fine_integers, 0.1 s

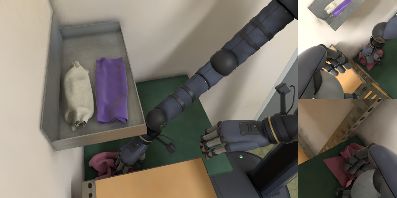R 679 -51 25, 9 7 -99, 93 35 11, 37, tips 15 21 124, 21 72 125, 4 73 125, -13 73 122, -27 75 109. L 464 64 291, 22 -10 -97, -89 38 -25, 46, tips 15 -16 124, 21 -77 126, 4 -78 126, -13 -78 122, -28 -80 110. Camera 713 286 818, -18 -62 -76, -96 28 -1
67892,-5139,2469,17596,25556,1636,3672,1488,2085,12421,2103,7246,12527,403,7268,12519,-1285,7334,12192,-2748,7507,10923,46394,6448,29096,-16449,24970,-3113,4637,1480,-1606,12434,2130,-7723,12552,386,-7763,12577,-1285,-7838,12172,-2781,-8040,10951

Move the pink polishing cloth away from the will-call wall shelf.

68348,-5055,2352,17600,25554,1641,3717,1498,2086,12426,2107,7303,12522,400,7289,12526,-1290,7402,12193,-2702,7558,10921,46405,6461,29092,-16450,24970,-3113,4664,1499,-1649,12435,2125,-7699,12552,391,-7726,12573,-1281,-7819,12175,-2769,-7982,10946
